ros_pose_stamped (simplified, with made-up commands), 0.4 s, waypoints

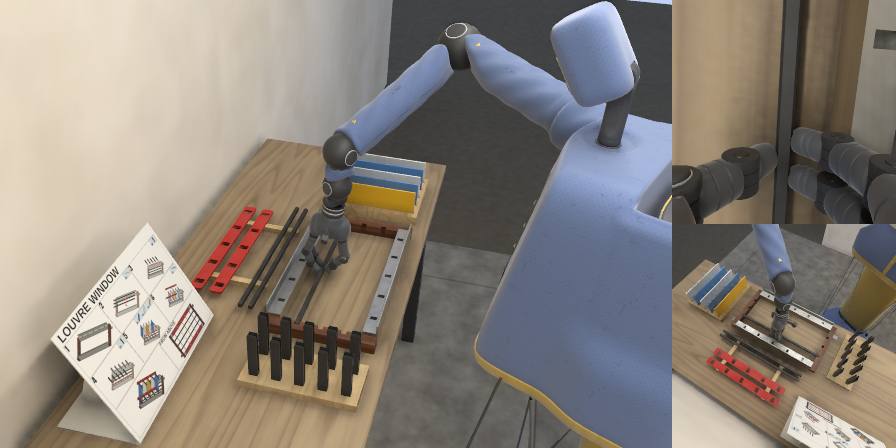R 731 -65 38, 11 5 -99, 91 39 12, 7, tips 0 -16 176, 15 13 177, -15 14 178. Base. Camera -242 1155 1213, 51 -66 -55, -78 -62 3
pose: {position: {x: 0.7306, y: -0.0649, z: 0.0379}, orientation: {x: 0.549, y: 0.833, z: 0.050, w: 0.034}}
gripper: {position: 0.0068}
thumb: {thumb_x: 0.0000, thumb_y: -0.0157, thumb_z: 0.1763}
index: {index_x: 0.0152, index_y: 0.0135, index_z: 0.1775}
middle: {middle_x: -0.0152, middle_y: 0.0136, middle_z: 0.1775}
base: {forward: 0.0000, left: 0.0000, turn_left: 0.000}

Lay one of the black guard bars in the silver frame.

pose: {position: {x: 0.7306, y: -0.0651, z: 0.0321}, orientation: {x: 0.549, y: 0.834, z: 0.048, w: 0.033}}
gripper: {position: 0.0000}
thumb: {thumb_x: 0.0000, thumb_y: -0.0025, thumb_z: 0.1703}
index: {index_x: 0.0152, index_y: 0.0033, index_z: 0.1733}
middle: {middle_x: -0.0152, middle_y: 0.0037, middle_z: 0.1740}
base: {forward: -0.0003, left: 0.0004, turn_left: 0.000}
